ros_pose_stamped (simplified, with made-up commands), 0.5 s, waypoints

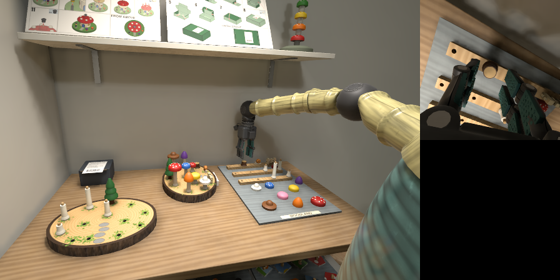R 986 -394 88, 0 1 -100, 0 -100 -1, 44. Base. Camera 99 239 480, 86 -42 -29, -42 -90 4
pose: {position: {x: 0.9865, y: -0.3943, z: 0.0884}, orientation: {x: -1.000, y: 0.000, z: 0.001, w: 0.004}}
gripper: {position: 0.0442}
base: {forward: 0.0000, left: 0.0000, turn_left: 0.000}

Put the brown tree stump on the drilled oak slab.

pose: {position: {x: 0.9866, y: -0.3939, z: 0.0492}, orientation: {x: -1.000, y: 0.000, z: 0.000, w: 0.001}}
